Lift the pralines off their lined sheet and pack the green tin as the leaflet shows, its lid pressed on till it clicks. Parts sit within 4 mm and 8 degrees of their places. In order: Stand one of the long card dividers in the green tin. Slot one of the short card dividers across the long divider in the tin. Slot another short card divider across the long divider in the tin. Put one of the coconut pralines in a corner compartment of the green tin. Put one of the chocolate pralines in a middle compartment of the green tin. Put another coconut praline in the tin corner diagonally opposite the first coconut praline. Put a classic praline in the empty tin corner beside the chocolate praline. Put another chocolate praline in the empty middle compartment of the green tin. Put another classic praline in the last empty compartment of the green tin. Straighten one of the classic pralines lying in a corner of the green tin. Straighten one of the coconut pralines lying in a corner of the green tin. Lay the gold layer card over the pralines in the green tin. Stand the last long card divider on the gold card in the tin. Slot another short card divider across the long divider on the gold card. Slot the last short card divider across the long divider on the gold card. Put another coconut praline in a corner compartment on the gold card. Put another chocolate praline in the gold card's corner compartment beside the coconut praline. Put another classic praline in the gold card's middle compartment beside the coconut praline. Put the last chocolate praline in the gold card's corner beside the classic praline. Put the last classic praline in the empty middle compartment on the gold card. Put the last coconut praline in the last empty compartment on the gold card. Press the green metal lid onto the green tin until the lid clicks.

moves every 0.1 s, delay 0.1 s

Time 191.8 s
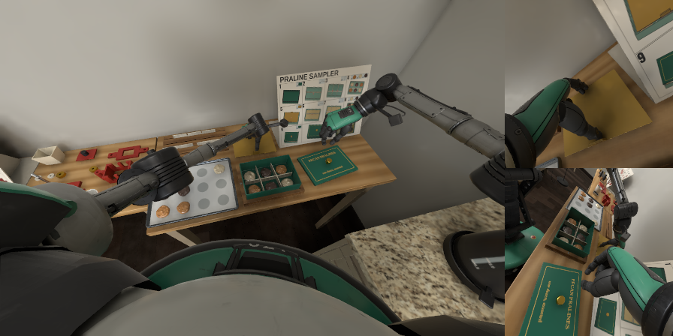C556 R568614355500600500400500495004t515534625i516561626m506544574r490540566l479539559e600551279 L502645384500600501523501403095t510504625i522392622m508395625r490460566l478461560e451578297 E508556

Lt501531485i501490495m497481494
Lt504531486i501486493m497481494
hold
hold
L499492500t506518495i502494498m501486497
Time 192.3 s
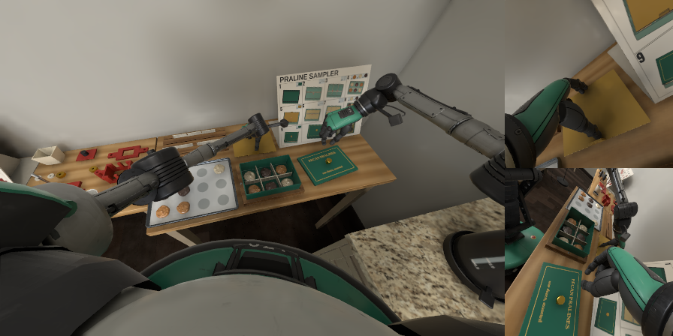C556 R568614355500600500400500495004t515534625i516561626m506544574r490540566l479539559e600551279 L502645384500600501522501403096t510503625i521390622m506394625r490460566l478461560e451578297 E508556

L499483500t507517495i503493498m501483495
L500472500t507517495i503492497m502481494
L501464499t505522492i502489494m501481493
L503460491t500530489i500483490m500481493e485495504
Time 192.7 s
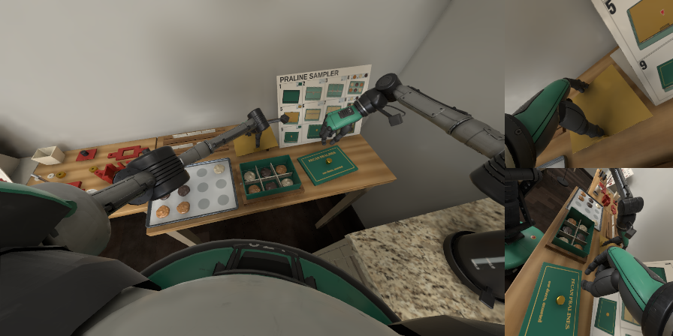C556 R568614355500600500400500495004t515534625i516561626m506544574r490540566l479539559e600551278 L502638384500600501523501403096t517500626i524388622m507390625r490460566l478461560e448577297 E508556

L506463481500500500500t496533487i497484491m499481493e483498501
L510477467e485506495
L513492456500500500500t501521494i498493496m499491498e488512489
L514499452t501529490i498493497m500489498
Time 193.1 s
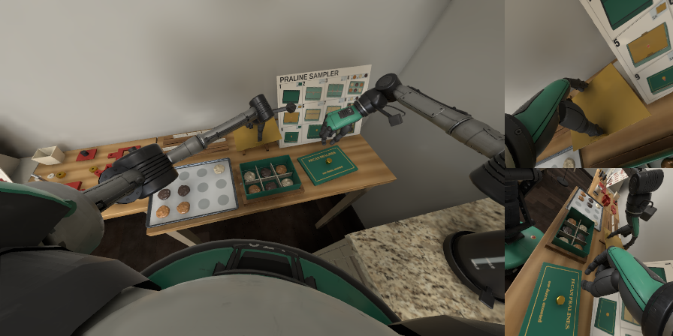C556 R568614355500600500400500495004t515534625i516561626m506544574r490540566l479539559e600551279 L505624376500600502523501403096t514498626i523386620m507387624r490460566l478461560e442577297 E508556

L514500451500500501500t502531488i497495498m500487496
L515501451t502534486m501481493
L515501452t502534484i497488493m502481492
L514501453t503534484i498483490m503481493
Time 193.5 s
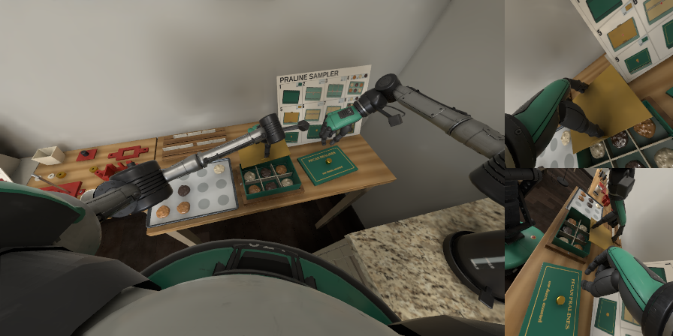C556 R568614355500600500400500495004t515534625i516561626m506544574r490540566l479539559e599551279 L511624353500600503523503403096t514502626i522390622m506391627r490460566l478461560e439585290 E508556

L513501457500500500500e502509490
L511501466e502506493
L507501476t505520493i502491495m500483493
L504501487t507520494i502492496m499482493
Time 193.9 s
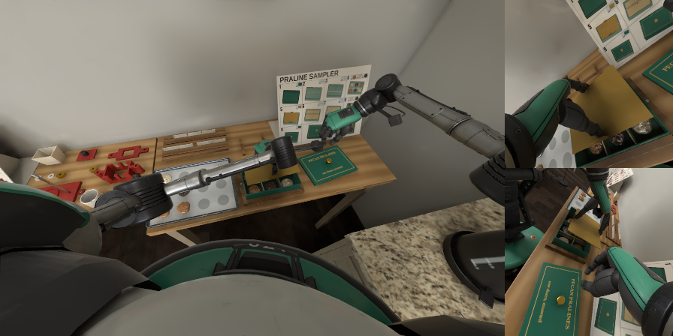C556 R568614355500600500400500495004t515534625i516561626m506544574r490540566l479539559e599551279 L516624338500600504523504403096t515502626i521390622m507391627r490460566l478461560e439588287 E508556

Lt508520494i503492496m499481493
Lt507520493m498481492
Lt505524492i502492496m497481492
Lt503530489i501492496m495481492
